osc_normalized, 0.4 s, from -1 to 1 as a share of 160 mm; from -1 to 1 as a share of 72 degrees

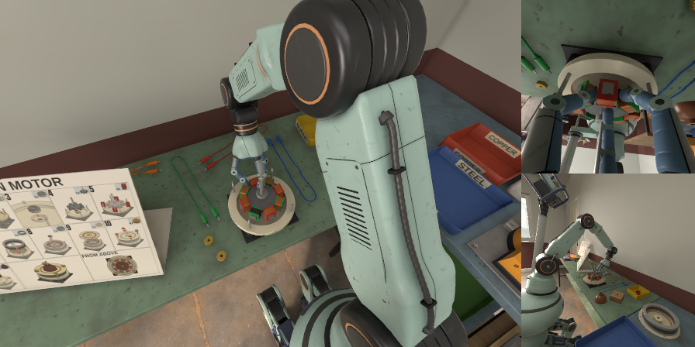R 369 43 81, -47 5 -88, -38 -91 15, 33, tips 0 -27 147, 23 14 146, -16 9 147. Base. Head -25 55. Camera 46 179 623, 52 -24 -82, -42 -91 0

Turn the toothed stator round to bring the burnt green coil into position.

[0.020, -0.003, 0.126, 0.000, 0.000, 0.000, 0.55, 0.000, 0.008, 0.000, 0.000, -0.005, 0.006, 0.000, 0.000, 0.000, 0.000, 0.000, 0.000, 0.000, 0.000]
